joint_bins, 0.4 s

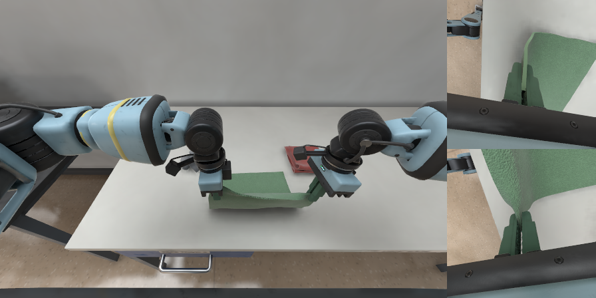R joints 128 58 -106 123 -80 81 -28, 395 -245 927, -12 8 -99, 99 2 -12, 4. L joints 117 21 -93 109 96 -83 -2, 399 19 926, -11 -8 -99, 99 0 -11, 3. Torso joints 411. Base. Head 0 46. Camera 192 0 1319, 70 0 -72, 0 -100 0

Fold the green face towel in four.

128 128 128 129 128 128 128 8 127 128 128 129 128 128 129 0 128 128 128 128 128 128
